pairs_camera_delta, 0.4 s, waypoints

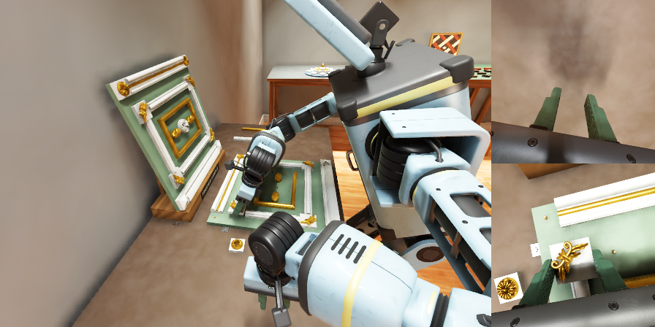R -25 146 821, -34 74 58, 21 -54 82, 53. L 60 299 501, 5 84 54, -97 -8 21, 34. Base. Camera 623, -5 -84 -54

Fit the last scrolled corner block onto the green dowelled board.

R: position x=+0 y=+5 z=+3 rotation rx=+0.0 ry=-0.3 rz=+0.4 grip=-10 | L: position x=+0 y=+0 z=+0 | base forward=+0 left=+0 turn_left=+0.0
